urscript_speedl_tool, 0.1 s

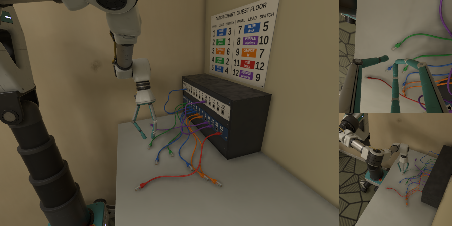R -103 370 612, 8 97 -21, 99 -4 15, 15, tips 0 -29 200, 6 3 200, -6 3 200. Base. Camera 1262, -3 40 92, 100 6 0

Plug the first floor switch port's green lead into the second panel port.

speedl(in_tool([0.074, 0.002, 0.048, -0.03, 0.00, 0.21]), a=5)
rq_move(233)
set_thumb([0.000, 0.000, 0.000])
set_index([0.000, 0.000, 0.000])
set_middle([0.000, 0.000, 0.000])
set_base([0.000, 0.000, 0.00])
